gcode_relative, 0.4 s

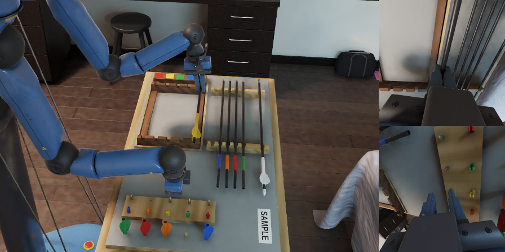R 502 -144 105, 0 42 -91, 0 -91 -42, 28. L 545 328 174, 14 0 -99, 99 0 14, 8. Base. Camera 626 -1285 1229, -6 79 -61, 100 9 1

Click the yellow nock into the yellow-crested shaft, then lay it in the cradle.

T1 G91 G1 X-13.8 Y-31.0 Z-15.0 A-16.5 B-0.3 C-0.1 S27.8
T2 G91 G1 X0.0 Y0.0 Z0.0 A0.0 B0.0 C0.0 S0.0
